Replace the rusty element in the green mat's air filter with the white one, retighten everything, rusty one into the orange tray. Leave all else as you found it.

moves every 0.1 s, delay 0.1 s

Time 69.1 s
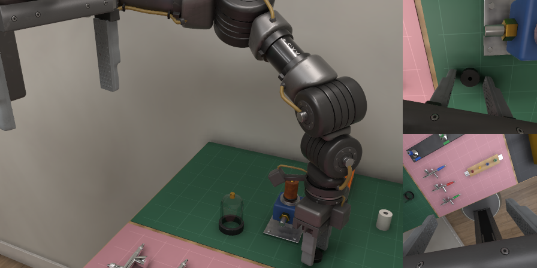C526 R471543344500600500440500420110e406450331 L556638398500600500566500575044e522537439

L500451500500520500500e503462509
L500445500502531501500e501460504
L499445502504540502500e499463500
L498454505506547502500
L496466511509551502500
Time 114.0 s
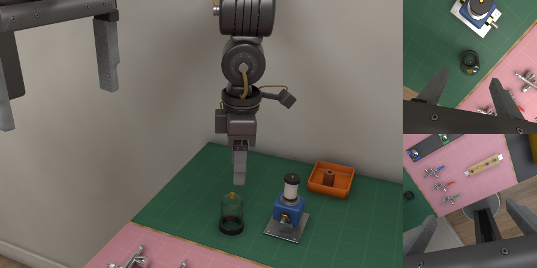C526 R470543344500600500440500420110e406450330 L520609420500600500508500400066e518516476

L496515500500466500500
L498514500
L500509499
hold
hold
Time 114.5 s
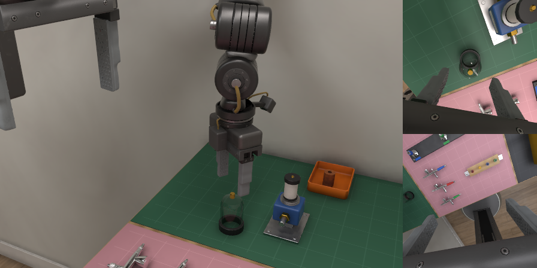C526 R471543344500600500440500420110e406450330 L519615420500600500546500411066e519521475

hold
L500507500
L500517500
L500529500
L500536500
L500536500e502517491
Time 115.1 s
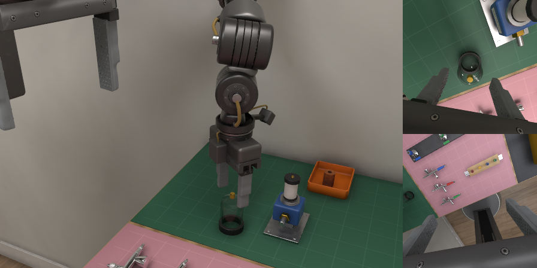C526 R470543344500600500440500420110e406450330 L519623420500600500546500411066e520524473

L500532500
L500524499
L499516500
L499508500
hold
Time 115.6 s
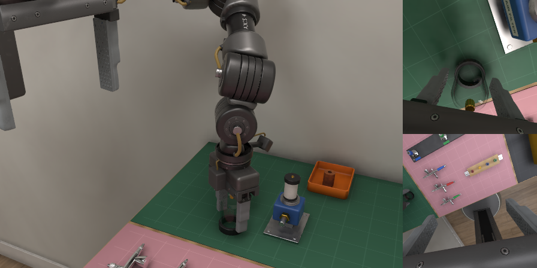C526 R470543344500600500440500420110e406450331 L519636420500600500546500411066e520532470

L500500500
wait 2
L500500500500500500460
L500500500500500500460
L500500500500500500460
L500499500500500500460
L500499500500500500490
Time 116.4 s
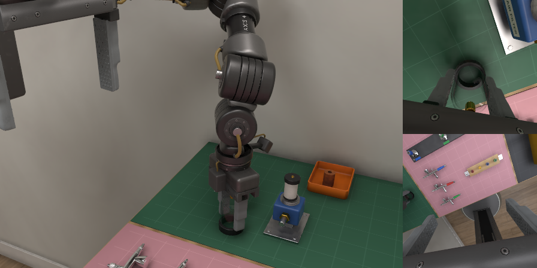C526 R470543344500600500440500420110e406450330 L519636420500600500546500411045e520532470

L500499500500500500490
L499494500500496500490
L499483500500489500500
L500468500500478500500
L500454499500466501500
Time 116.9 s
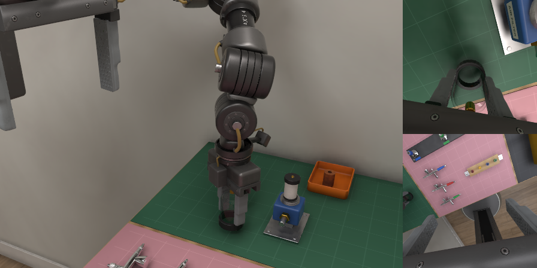C526 R471543344500600500440500420110e406450330 L519632420500600500554500416044e520531471

L500446499500455501500
L500445500501448501500e497471507
L503453501501445500500e497468504
L509463501501442500500e498471504
L520474501500440501500e497475501
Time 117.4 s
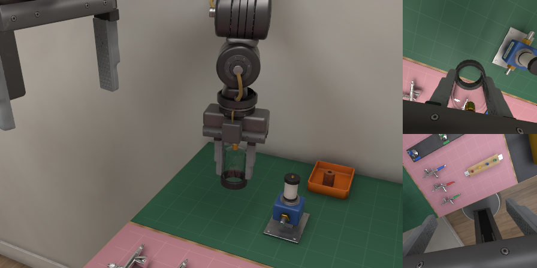C526 R470543344500600500440500420110e406450331 L520608420500600500598500482044e519518476

L532485502500440501500e499485499
L543492503500442500500e500494497
L551494504500445500500e502499493
L548498504500450500500
L539502503500455499500
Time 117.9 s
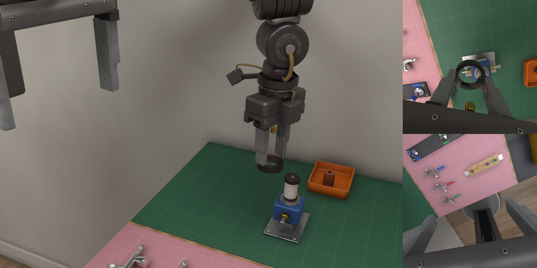C526 R470543344500600500440500420110e406449330 L539601421499600500568501573044e518512475

L524508502501467499500
L511512501500483499500
L503511500
L500506501500499500500
hold
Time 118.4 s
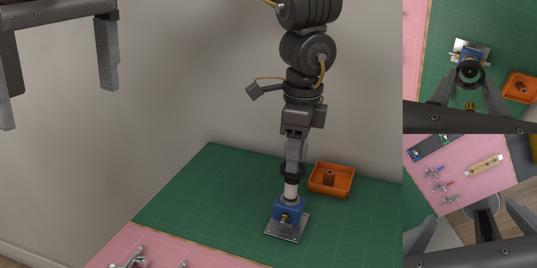C526 R470543344500600500440500420110e406449330 L548606422500600500536500593044e520515472

hold
hold
L499508499
L499518499
L500527500
L500528500e502511497
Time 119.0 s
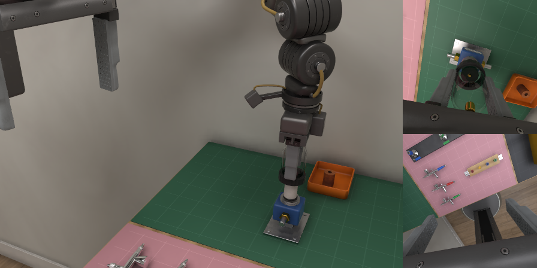C526 R470543344500600500440500420110e406449330 L547610422499600500535500594044e520517471

L500524500
L499516500
L499510500
L499506500
L500504500
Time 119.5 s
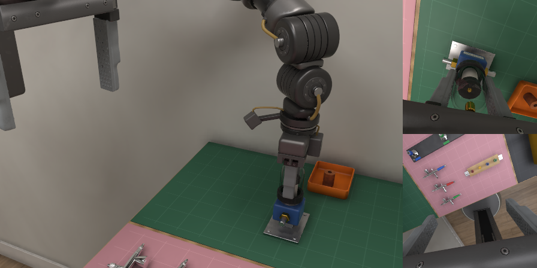C526 R470543344500600500440500420110e406449330 L548620422500600500535500594045e521522469

hold
hold
L499501500500525500500
L499501500500550500500
L499501500500564500500e501491498
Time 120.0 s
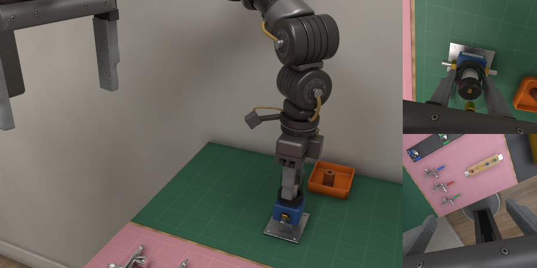C526 R470543344500600500440500420110e406449330 L548620422500600500554500584044e521522468

L499501500500565500500
L499501500500565500500e500498500
L499501500500566500500
L499501500499566500500e500501503
Re501498500 L499501500499567500500
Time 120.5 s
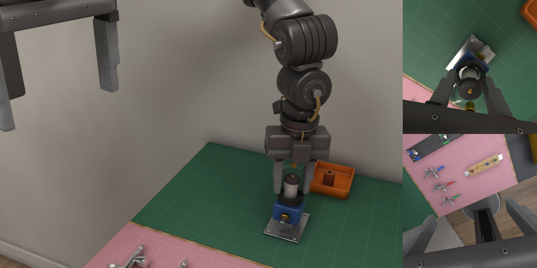C526 R470543344500600500440500420110e406450330 L548620422500600500599500490044e521520467

L500501500500566500500e500503501
L500501500499566500500
L500501500499565500500
L500501500500565500500e500500499
L500501500500565500500
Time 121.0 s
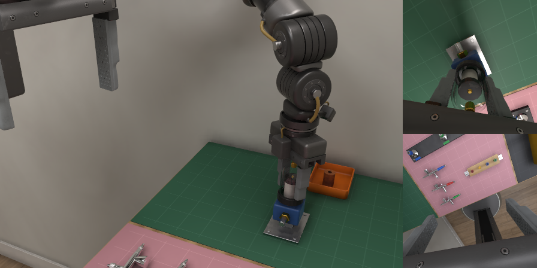C526 R470543344500600500440500420110e406449330 L548620422500600500533500406044e521520467

L500501500499566500500e500501503
Re500499501 L499501500500565500500
L499501500500565500500e500501502
L499501500500566500500
L499501500500566500500e500501501
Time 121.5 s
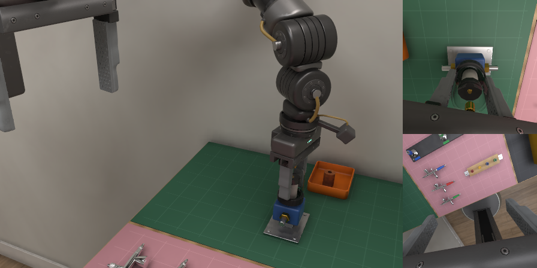C526 R470543344500600500440500420110e406449331 L548620422500600500430500429044e521520467

L499501500500566500500
L499501500500565500500e500502502
L499501500500565500500
L499501500500566500500
L499501500500565500500
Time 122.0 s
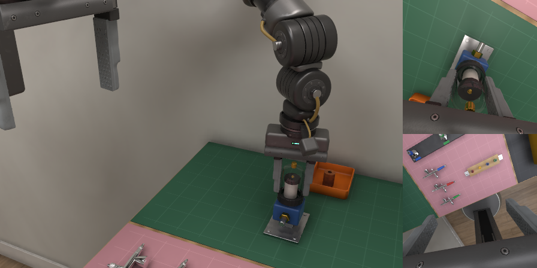C526 R470543344500600500440500420110e406449331 L548620422500600500406500533044e521520467

L499501500500561500500
L499501500500540500500
L499501500500517500500
L499501500500504500500
hold
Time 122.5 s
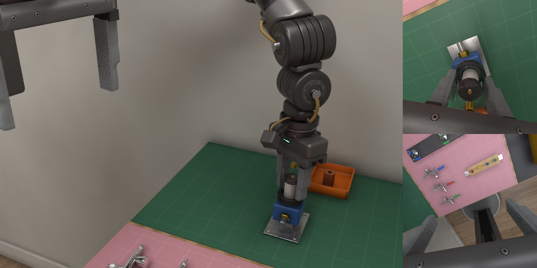C526 R470543344500600500440500420110e406449331 L548620422500600500449500586044e521517466

hold
L499501500500499500511
hold
hold
hold
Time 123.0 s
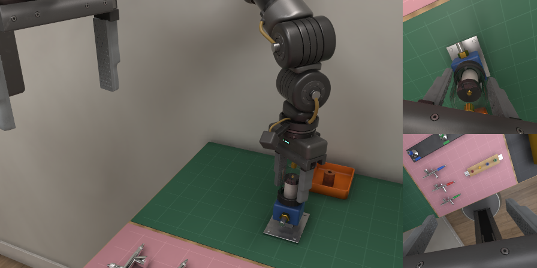C526 R470543344500600500440500420110e406449331 L547621422500600500449500586055e521517466

L500499500500487500500
L500499500500463500500
L500499500500443500500
L500500500500436500500
L500500500500435500500
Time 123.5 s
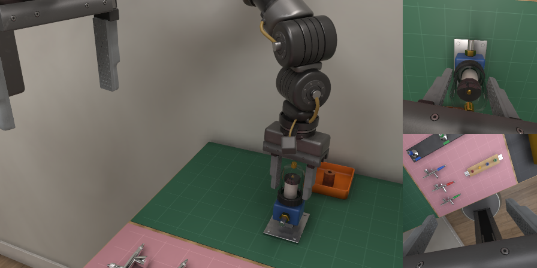C526 R470543344500600500440500420110e406449331 L547621422500600500412500547055e521519467

L500500501500435500500
L500500500500435500500
L500499500500435500500e500506503
L500500500500435500500
L500499500500435500500
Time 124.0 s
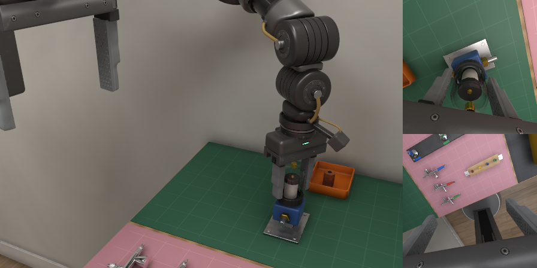C526 R470543344500600500440500420110e406449331 L548621422500600500419500441055e521524469

L500500500500435500500
L499500500500435500500
L500500500500435500500e500506501
L500500500500435500500
L500500499500434500500
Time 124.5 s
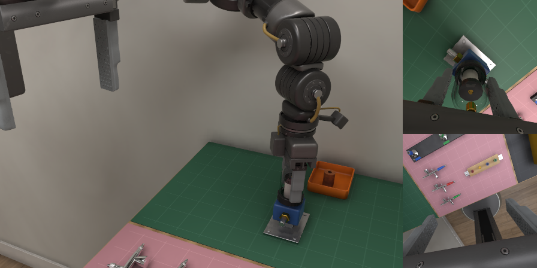C526 R470543344500600500440500420110e406449331 L548621422500600500517500402055e520528471

L499500500500435501500
L500499500500435500500e500501500
L500500500500435500500e501496498
L500499499500435500500
L499500499500434500500e500498499
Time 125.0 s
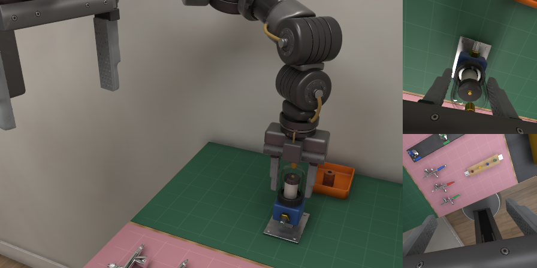C526 R471543344500600500440500420110e406449331 L548621422500600500596500473055e520529471

L499500500500434500500
L500499500500435500500
L500500501500435500500e500498500
L500500500500435500500
L500499500500448500500
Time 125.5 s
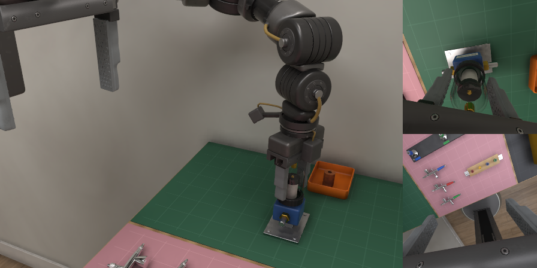C526 R471543344500600500440500420110e406449331 L548621422500600500566500575055e520530471

L499499500499472500500
hold
L500500500500499500500
hold
hold
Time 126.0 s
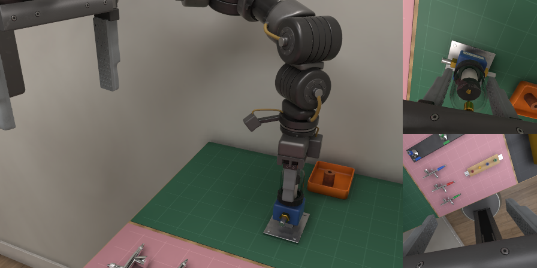C526 R470543344500600500440500420110e406449331 L548620422500600500535500594055e520530472

L499500499500500500478
hold
hold
hold
hold
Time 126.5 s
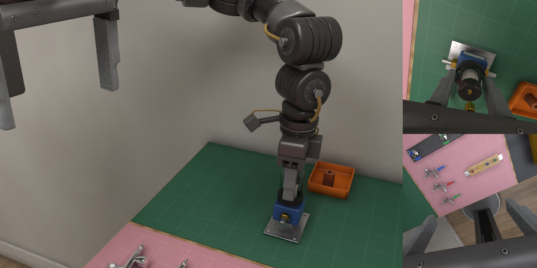C526 R470543344500600500440500420110e406449331 L548621422500600500535500594045e520530471

hold
L500500500500505500500
L500500500500525500500e501493498
L500500500500548500500
L500500500500562500500
L500500500500565500500
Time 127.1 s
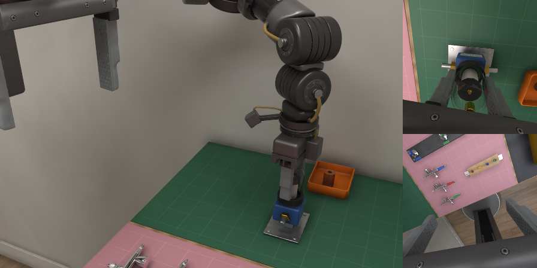C526 R470543344500600500440500420110e406449331 L548621422500600500562500578045e520528471

L500500500500565500500
L499500500500565500500e501493498
L499500500500566500500
L499500500500565500500
L499500500500565500500e501489496
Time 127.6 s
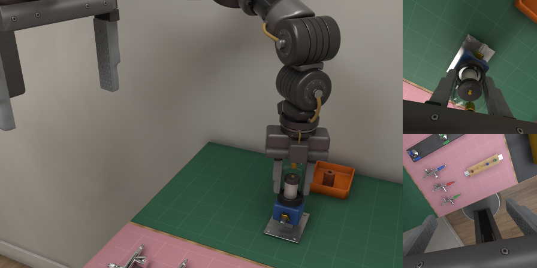C526 R470543344500600500440500420110e406449331 L548621422500600500598500478045e521526470

L499500500500565500500
L499500500500565500500
L499500500500566500500
L499500500500566500500
L499500500500566500500
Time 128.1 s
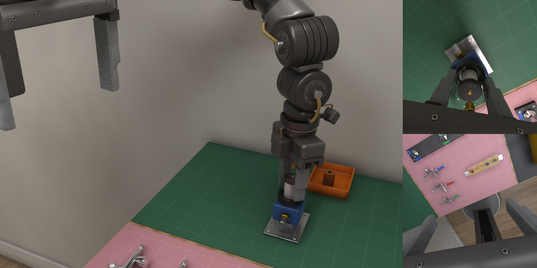C526 R471543344500600500440500420110e406449331 L548621422499600500523500403045e521521468

L499500500500565500500
L499500500500565500500e500499499
L499500500500566500500
L499500500499565500500e500501504
L499500500499565500500e500502504
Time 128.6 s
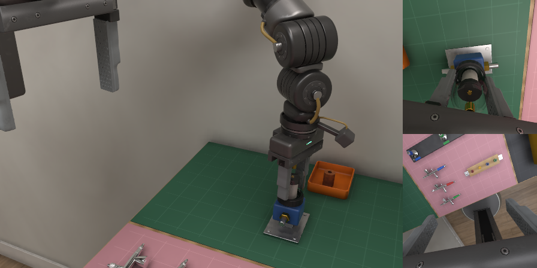C526 R471543344500600500440500420110e406450331 L548621422500600500422500438045e521520467

L499500500499565500500
L499500500499566500500e499504503
L499500500500565500500
L499500500500565500500
L499500500500562500500
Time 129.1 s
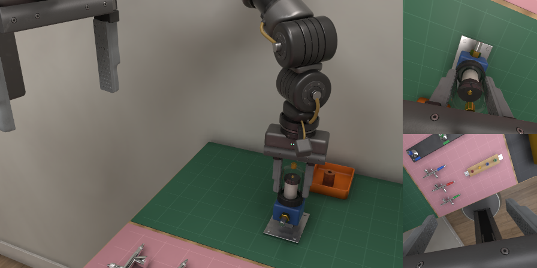C526 R470543344500600500440500420110e406450331 L548621422500600500410500543045e521520467

L499500500500541500500
L500500500500518500500
hold
hold
hold
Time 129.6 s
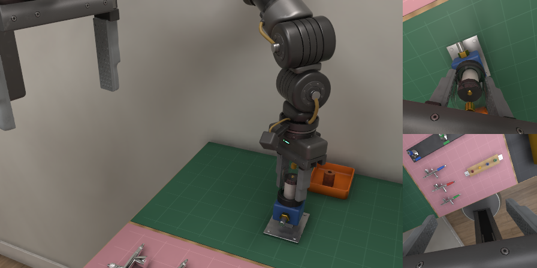C526 R470543344500600500440500420110e406450331 L548621422500600500449500586045e521518466

L500500500500499500510
hold
hold
hold
L499500500500488500500
L499500500500465500500
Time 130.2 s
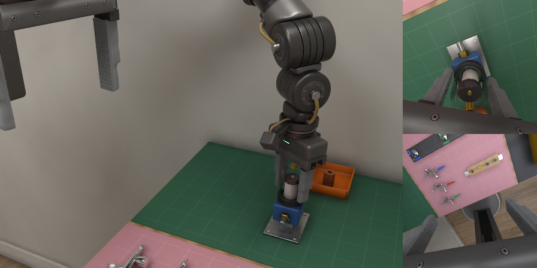C526 R470543344500600500440500420110e406450331 L548621422500600500448500586055e521518466

L500500500500446500500
L501499500499439500500
L500500500500438500500
L499500500500438500500
L499500500500438500500e500505503
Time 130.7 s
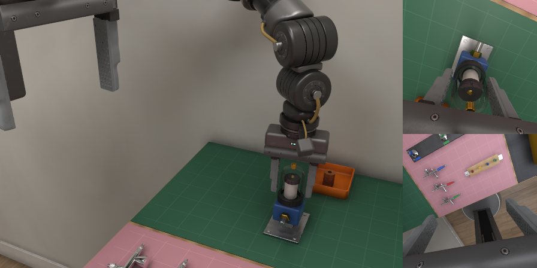C526 R470543344500600500440500420110e406450331 L548621422500600500402500520055e521522468

L500500500500438500500
L500499499500438500500
L500500500500438500500
L500500500500438500500
L500500501500438500500
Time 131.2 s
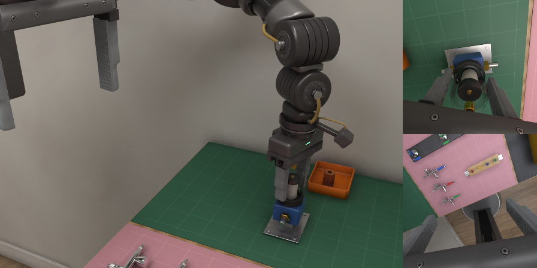C526 R470543344500600500440500420110e406450331 L548621422500600500436500423055e521526470

L500500500500438500500e499504502
L500499500500438500500
L499499499500438500500
L499499500500438500500
L499500500500438500500e501502499
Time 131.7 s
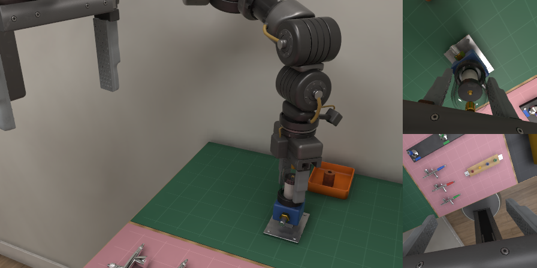C526 R470543344500600500440500420110e406450331 L548621422500600500536500407055e520529471

L500500500500438500500
L500500499500438500500e501500498
L500500500500438501500e501500498
L500500500500438500500e501497498
L500500500500438500500
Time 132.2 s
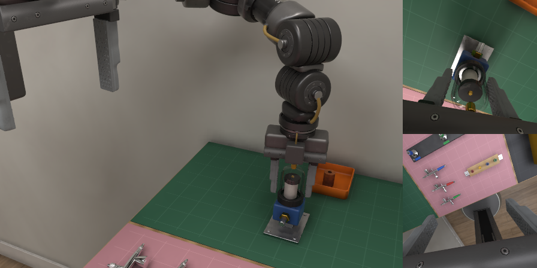C526 R470543344500600500440500420110e406450331 L548621422500600500599500486055e520530471

L499500500500439500500e501500499
L500499500500437500500e500499500
L500499500500438500500
L499500500500438500500
L499500500500451500500e498503503
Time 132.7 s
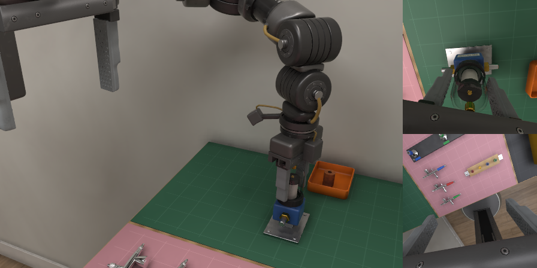C526 R470543344500600500440500420110e406450331 L548621422500600500560500580055e520530471

L500500500500473500500
hold
L500500500500499500500
hold
hold
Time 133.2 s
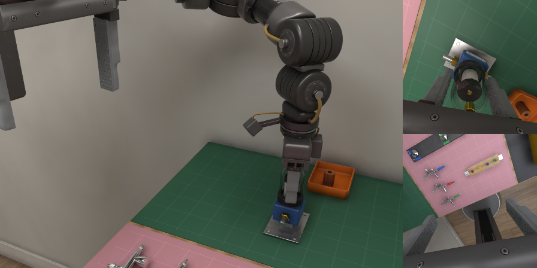C526 R470543344500600500440500420110e406450331 L548621422500600500519500598055e520531471

L500499500500500500478
hold
hold
L500500500
L500500500500504500500
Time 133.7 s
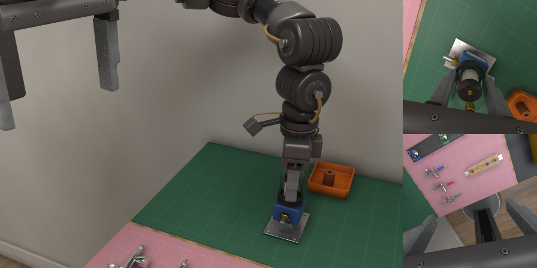C526 R470543344500600500440500420110e406450331 L548621422500600500519500598044e520531471

L500500500500524500500
L500500500500545500500
L500500500500558500500
L500500500500561500500e501492498
L500500500500562500500
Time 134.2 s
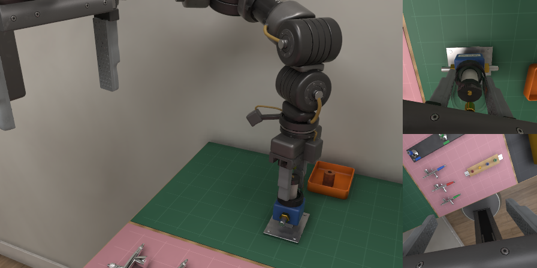C526 R470543344500600500440500420110e406450331 L548621422500600500572500570044e520530471

L500500500500561500500
L499500500500562500500
L499500500500561500500e500492498
L499500500500561500500
L499500500500561500500
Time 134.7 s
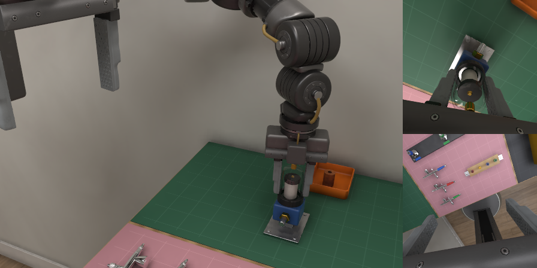C526 R471543344500600500440500420110e405450331 L548621422500600500596500472044e520527470

L499500500500561500500e501491498
L499500500500562500500
L499500500500562500500
L499500500500562500500
L499500500500561500500e500491496
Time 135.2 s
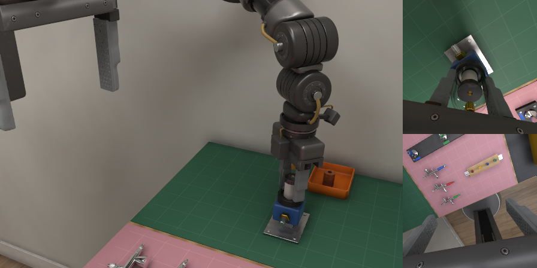C526 R471543344500600500440500420110e406450331 L548621422500600500523500403044e521523468

Re500500500 L499500500500561500500e500495499
L499500500500562500500
L499500500500561500500
L499500500500561500500e500502500
L499500500500561500500
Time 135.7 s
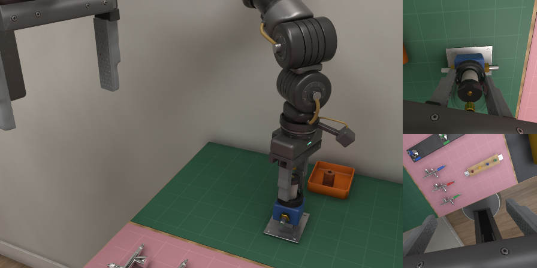C526 R471543344500600500440500420110e406450331 L548621422500600500427500432044e521520467

L499500500500562500500e500502502
L499500500500562500500
L499500500500562500500e500501501
L499500500500558500500
L499500500500539500500
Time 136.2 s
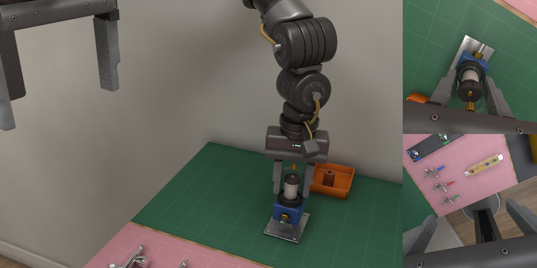C526 R470543344500600500440500420110e406450331 L548621422500600500404500529044e521521467

hold
L499500500
L499500500500503500500
hold
hold
